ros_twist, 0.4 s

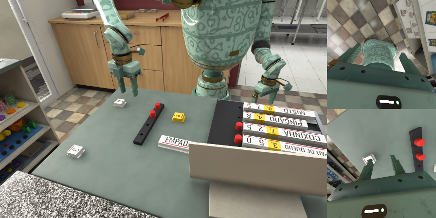R 217 -568 928, 1 1 -100, 82 57 1, 50. L 345 44 734, 0 0 -100, 0 -100 0, 110. Base. Camera 880 -706 1312, -75 31 -58, 42 91 -6

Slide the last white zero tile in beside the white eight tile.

right_twist: {linear: {x: -0.073, y: -0.080, z: -0.016}, angular: {x: -0.01, y: -0.01, z: 0.33}}
right_gripper: {position: 0.050}
left_twist: {linear: {x: 0.000, y: 0.000, z: 0.000}, angular: {x: 0.00, y: 0.00, z: 0.00}}
left_gripper: {position: 0.110}
cmd_vel: {linear: {x: 0.000, y: 0.000}, angular: {z: 0.000}}
